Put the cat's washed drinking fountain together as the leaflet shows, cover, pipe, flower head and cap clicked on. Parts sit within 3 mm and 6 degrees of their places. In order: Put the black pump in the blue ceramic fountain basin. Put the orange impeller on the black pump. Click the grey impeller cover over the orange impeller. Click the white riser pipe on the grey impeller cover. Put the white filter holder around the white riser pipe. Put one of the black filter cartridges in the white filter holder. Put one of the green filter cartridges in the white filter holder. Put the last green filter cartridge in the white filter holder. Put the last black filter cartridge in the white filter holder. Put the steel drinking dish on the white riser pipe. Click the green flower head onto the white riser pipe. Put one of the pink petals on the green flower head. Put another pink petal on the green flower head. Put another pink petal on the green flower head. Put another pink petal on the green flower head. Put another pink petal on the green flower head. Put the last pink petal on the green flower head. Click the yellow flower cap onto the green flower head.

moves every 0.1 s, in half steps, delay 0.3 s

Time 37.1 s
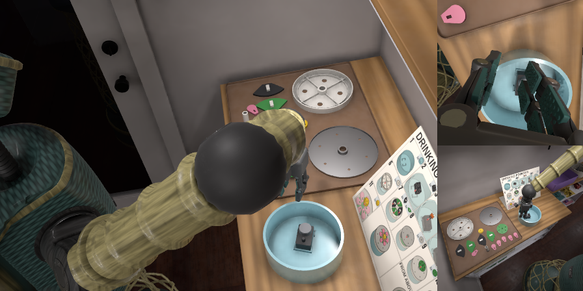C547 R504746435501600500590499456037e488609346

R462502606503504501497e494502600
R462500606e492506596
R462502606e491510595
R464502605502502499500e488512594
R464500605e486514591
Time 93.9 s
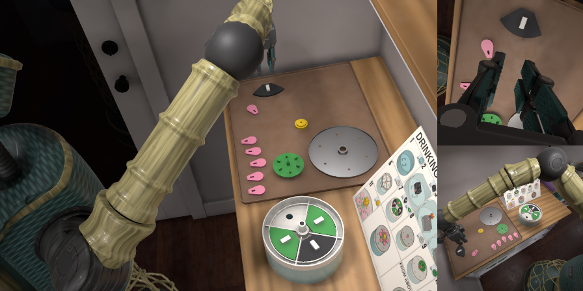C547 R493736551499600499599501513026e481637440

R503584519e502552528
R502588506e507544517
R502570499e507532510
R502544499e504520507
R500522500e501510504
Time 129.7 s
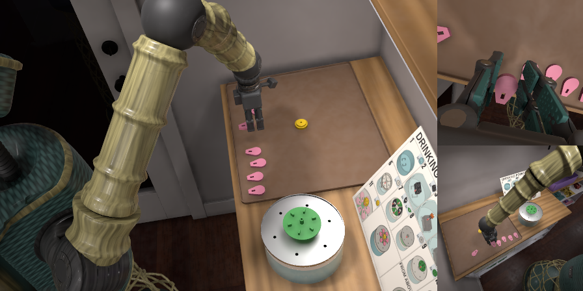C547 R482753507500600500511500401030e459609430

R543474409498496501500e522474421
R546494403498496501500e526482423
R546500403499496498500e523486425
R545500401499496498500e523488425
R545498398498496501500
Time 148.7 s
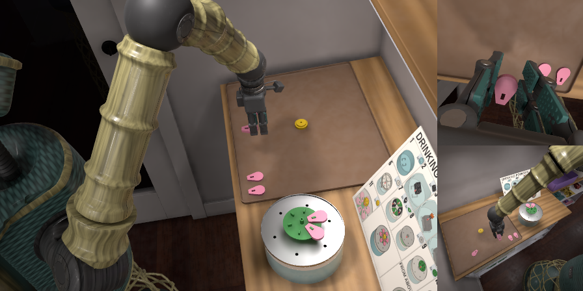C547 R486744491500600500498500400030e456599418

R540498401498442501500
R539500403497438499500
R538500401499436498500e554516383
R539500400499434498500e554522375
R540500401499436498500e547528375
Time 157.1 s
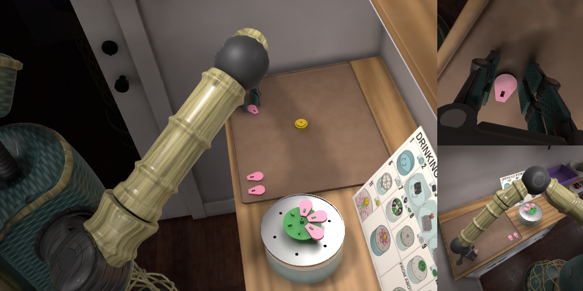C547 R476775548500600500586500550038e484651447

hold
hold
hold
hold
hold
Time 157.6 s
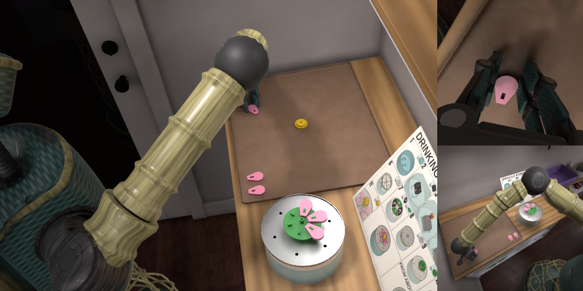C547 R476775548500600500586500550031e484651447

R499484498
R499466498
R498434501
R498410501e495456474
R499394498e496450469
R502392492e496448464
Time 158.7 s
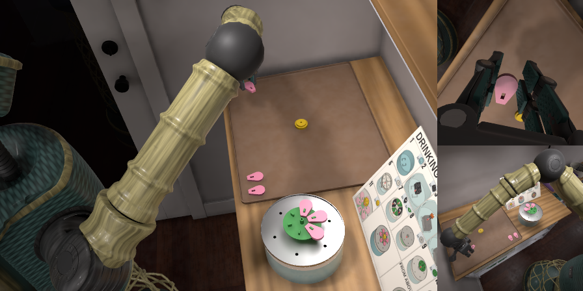C547 R476745545500600501586500550030e482635437

R518500390498494501500e529470409
R518502390497494499500e526474409
R518500390497494499500e525478407
R520500389498494501500
R518500390498494501500
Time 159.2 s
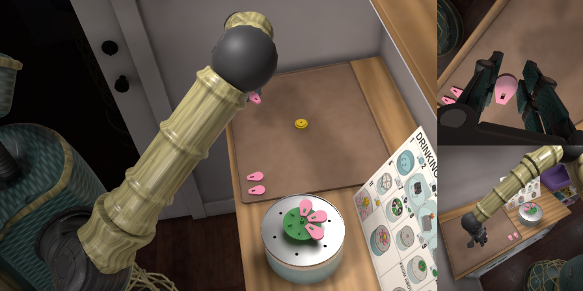C547 R481738519500600501584499554030e489623413

R518502390497494499500
R519500391499492498500e518492400
R519500391500492500500e517500395
R520500389498494501500e512500391
R519502387497494499500e508504392
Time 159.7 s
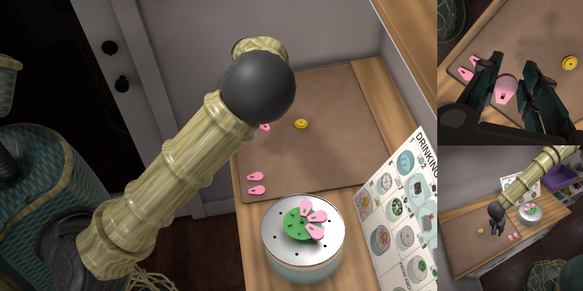C547 R486738489500600501581499559030e494617387

R518500390497494499500e506508389
R517500391497494499500e502512386
R519500391497494499500
R521500390498494501500
R519500391498496501500
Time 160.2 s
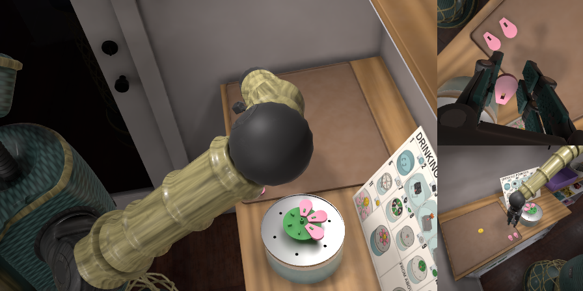C547 R491738459500600501577499564030e497618356

R517502395499496498500e487536382
R515506406499496498500e486542392
R513510432497498499500e489534426
R510512460
R505508485
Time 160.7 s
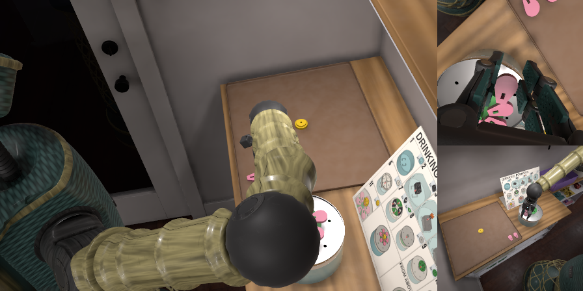C547 R495738430500600502574499567030e495625322

hold
hold
hold
R500500500
hold
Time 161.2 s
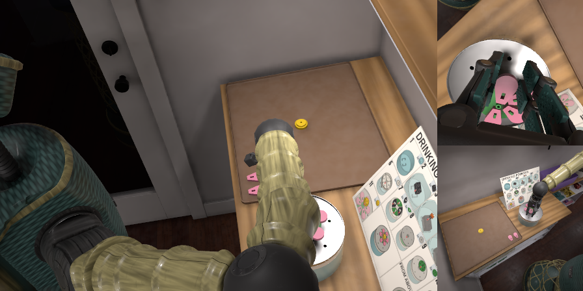C547 R497740420500600500573500568030e494630311

hold
R498502501
R499506503501498502500
R501508502
R500508500501500502500
R498508501
R498506501
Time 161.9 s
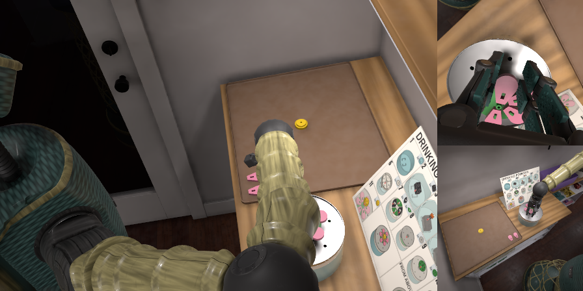C547 R497741420500600501573500569030e494631311

hold
R500502500
hold
hold
R498506501
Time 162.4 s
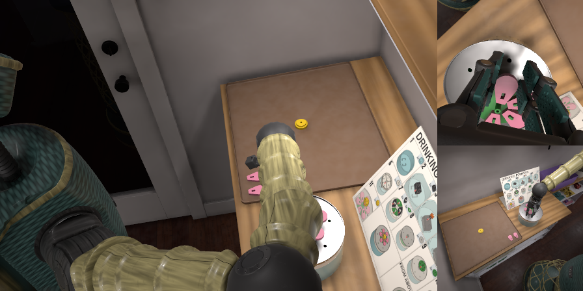C547 R497742420499600501573500569030e495631312

R498510501500500500510
R498508501500500500507
hold
hold
hold
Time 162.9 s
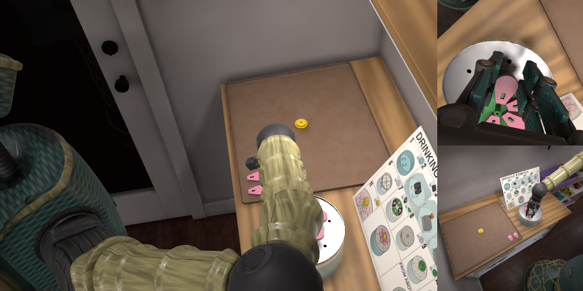C547 R497744420499600501573500569033e495632312

R500500500
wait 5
R498498501
hold
R498500501
hold
hold
R497486507
R495472515500504500500
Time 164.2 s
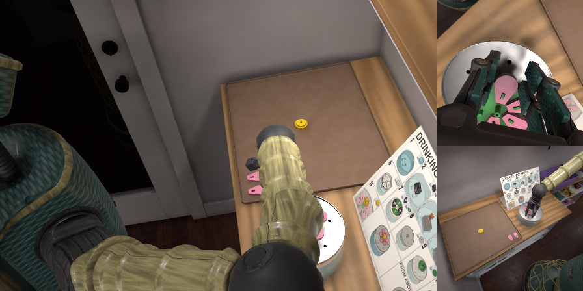C547 R497744420499600501573500569038e495632312

R490470535500526500500e494468535
R485476553499550498500e494450567
R484486563498570501500e488438587
R484494563500582500500e480436593
R484498559500586500500e475436596
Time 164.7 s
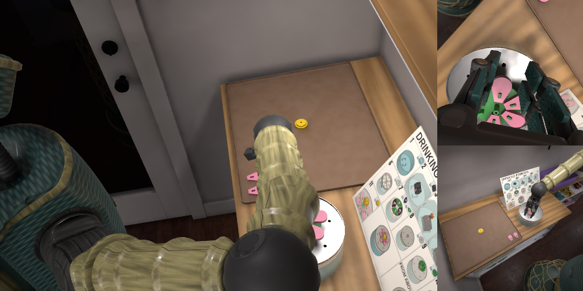C547 R496739425499600501581500558038e494628316

R484498556500586500500e470440596
R485498558500588500500e465442595
R484500556501588502500
R486500555501588502500
R486500555500588500500e450454598
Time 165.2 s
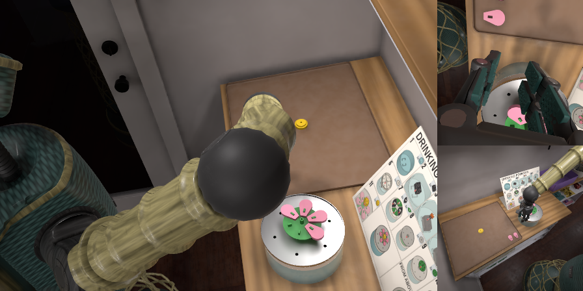C547 R492738441500600500599500485038e488611342

R484500556500586500500e448460599
R484504559500586500500e446466600
R484514559500586500500e447474605
R485528558501582502500
R489550548503552501500
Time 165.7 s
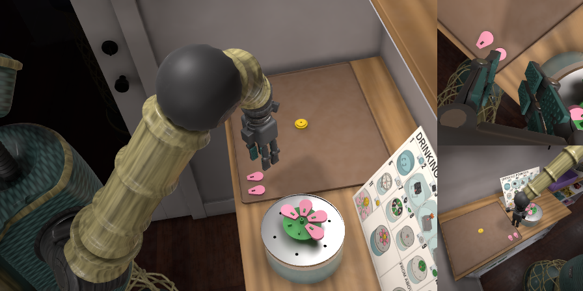C547 R488738457500600500556500417038e475597369

R493570536
R495584518500502500500
R497584507e523540564
R498566501
R499542498
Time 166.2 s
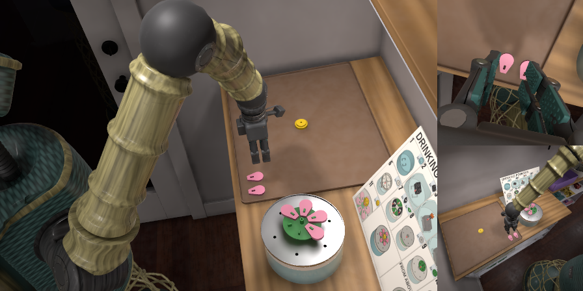C547 R485751469500600500510500401038e466596397

R499520498
hold
hold
hold
R500510500
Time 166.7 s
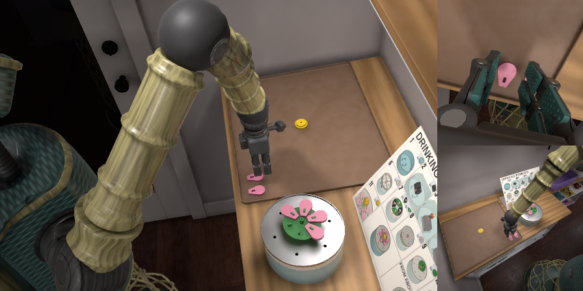C547 R485764470500600500511500401038e470604409

R503524501
R503536501
R503542501
R502538499
R500526500
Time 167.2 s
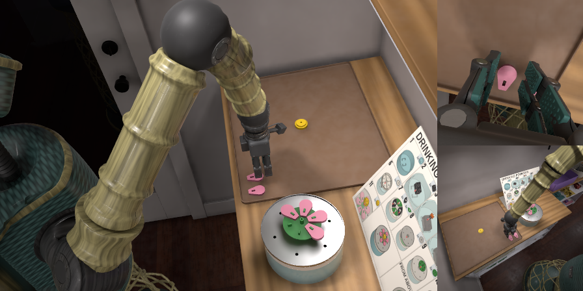C547 R485768470500600500511500401038e471605411

R500512500
R500504500
hold
R498500501500500500462
hold
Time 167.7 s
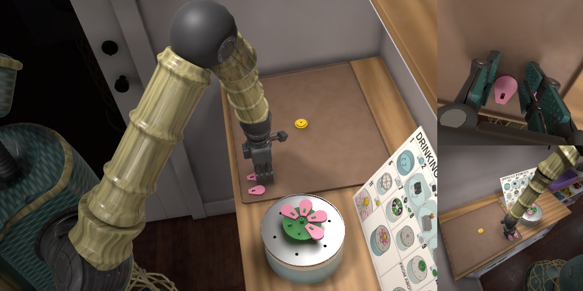C547 R485775470500600500511500401038e472610417

hold
hold
hold
hold
R500484500
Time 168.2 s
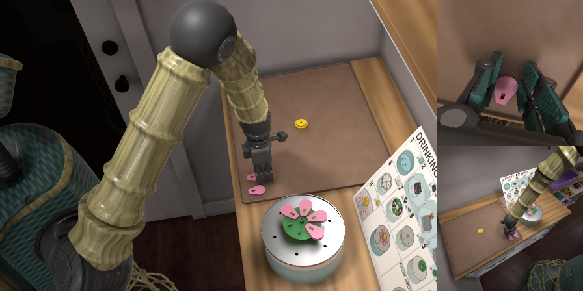C547 R485775470500600500511500401030e472610418

R500466500e501482468
R499438498
R499416498
R500400500
R499394498e481454417
R503398486
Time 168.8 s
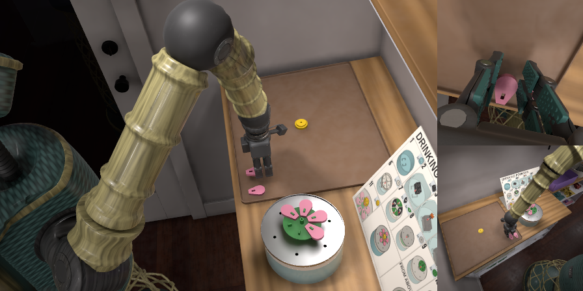C547 R485766470500600500511500401030e471606411

R508408468501506502500
R514432441501530502500
R519456416498556501500e455462436
R523480404498572501500e450466454
R525496400498578501500e449470469
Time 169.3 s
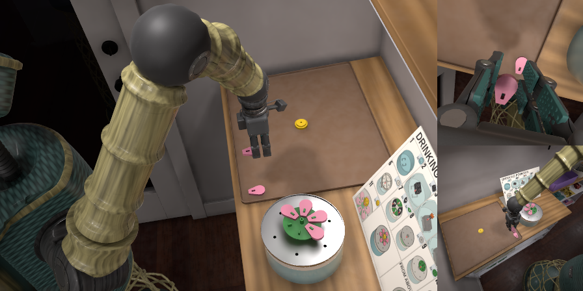C547 R486739465500600501506501400030e465593389

R525502400497580499500e447474482
R524500402497584499500e447476489
R524500405497584499500e450478497
R524500405498586501500e453480502
R524500402497586499500e459484503
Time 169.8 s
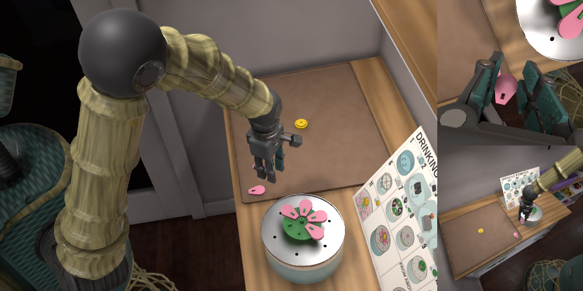C547 R493735438499600501441500419030e452584375

R523500401497584499500e463486503
R524500398499580498500
R525502397499576498500
R525508407497564499500
R520516422498546501500
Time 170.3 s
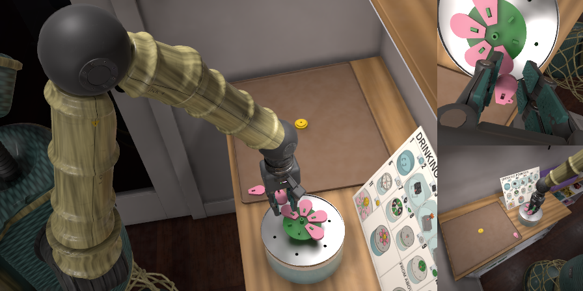C547 R499735412499600501401499485030e441580373

R514522448497526499500
R506524472
R502516492
R500506500
hold
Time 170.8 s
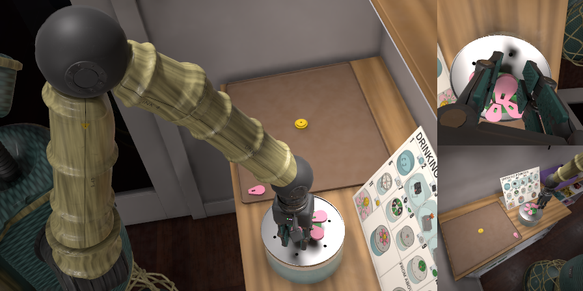C547 R504739392500600501404499529030e441579372

hold
R498502501500498500500e506502491
R497506502498498501500
R498508501
R498508501
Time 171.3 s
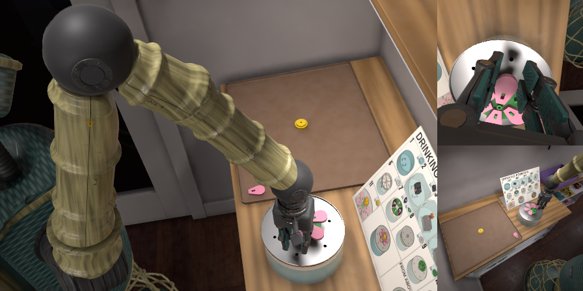C547 R504740391500600500404500529030e443580374

R498508501
R499506498
R500504500
hold
hold
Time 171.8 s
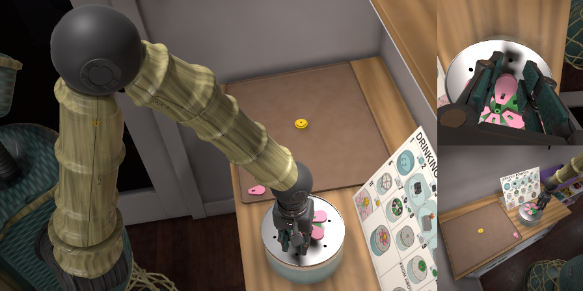C547 R503742392500600500404500528030e445581374

hold
R500504500
R500510500500500500510
R498510501500500500507
hold
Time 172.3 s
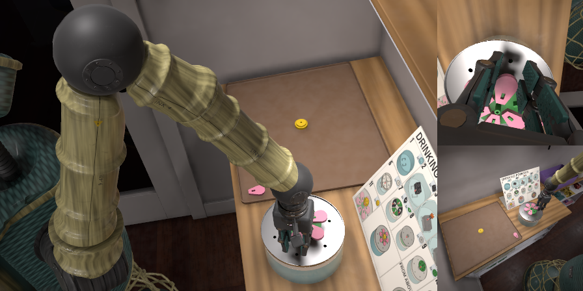C547 R504743392500600500404500528030e445581374

hold
hold
hold
hold
R498484501
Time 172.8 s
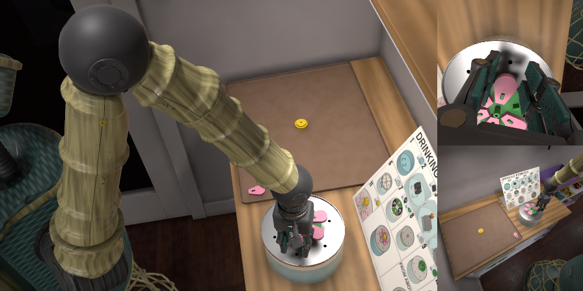C547 R503744392500600500404500528038e447582375

R497468509500496500500
R489458534500482500500
R482460560500466500500
R478474579500444500500e483494492
R476488590500424500500e507502486
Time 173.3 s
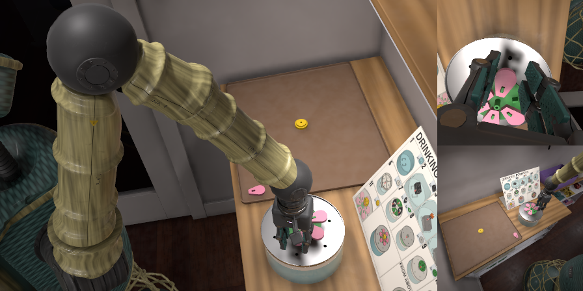C547 R503740393500600500403500525038e444580374

R475496589500416500500e522506483
R475500586501414502500
R476500583501414502500
R477500582503414501500
R476500583503414501500e549520487
